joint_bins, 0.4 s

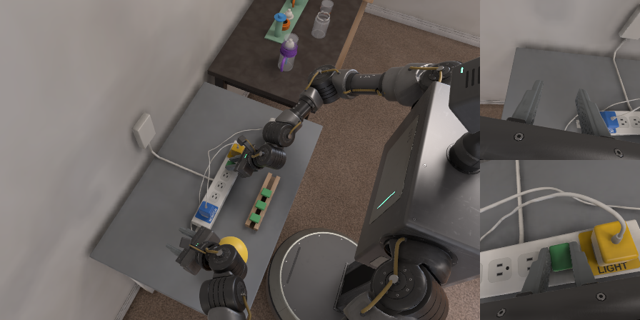R joints 49 21 -88 94 -27 -71 -66, 562 -89 52, 67 0 -74, 0 -100 0, 27. L joints 44 57 -63 124 -27 -56 -85, 563 275 226, 80 -14 -58, -18 -98 0, 45. Torso joints 832. Base. Camera 329 472 1176, 16 -46 -87, -92 -40 4

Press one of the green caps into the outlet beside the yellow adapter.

128 128 129 129 127 127 128 87 128 128 128 128 128 128 128 105 128 128 128 128
